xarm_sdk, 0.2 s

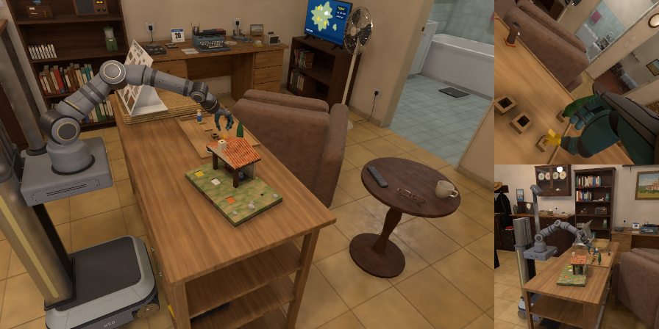R 666 -30 114, 0 0 -100, 100 1 0, 22, tips 13 22 104, 18 57 105, 4 57 105. Base. Camera 208 -1117 752, 39 72 -58, 89 -45 4
arm.set_servo_cartesian([665.8, -29.9, 113.9, 180.0, -0.1, 90.4])
arm.set_gripper_position(232)
arm.move_thumb(12.8, 22.1, 104.3)
arm.move_index(17.7, 56.8, 105.2)
arm.move_middle(3.6, 56.7, 105.3)
base.move(0.0, 0.0, 0.0)

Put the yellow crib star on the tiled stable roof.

arm.set_servo_cartesian([665.5, -30.2, 89.4, 179.9, -0.1, 90.3])
arm.set_gripper_position(235)
arm.move_thumb(12.9, 21.9, 104.4)
arm.move_index(17.7, 56.5, 105.2)
arm.move_middle(3.6, 56.7, 104.9)
base.move(0.1, 0.3, 0.0)
